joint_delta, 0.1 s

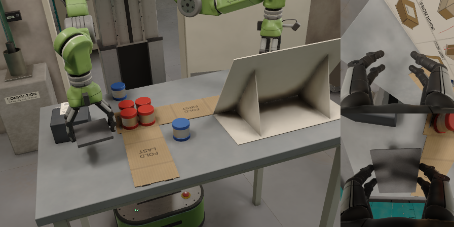R joints 7 -16 48 74 130 134 31, 460 -245 99, 1 0 -100, -4 100 0, 98, tips 18 -59 149, 18 55 149, -18 55 149, -18 -58 148. L joints 41 -32 68 74 125 141 -137, 337 416 141, 0 0 -100, 75 -67 0, 57, tips 19 36 146, 18 -36 146, -18 -37 146, -18 37 146. Torso joints 847. Base. Camera 1331 -252 635, -82 23 -52, 31 95 -8

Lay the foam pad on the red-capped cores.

R445413551564455565523485t500501500i500495500m500495501r500510502 L499501499500500500501499t500500500i500500500m500499500r500501500 B500500500
